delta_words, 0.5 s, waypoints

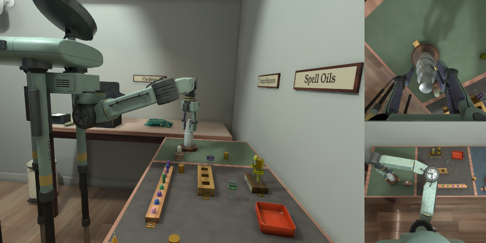R 47 243 1212, 0 100 0, 79 0 -61, 54. Base. Camera 372, 1 17 99, 100 -4 0

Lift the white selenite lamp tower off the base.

R down 11 close 30 B500500500
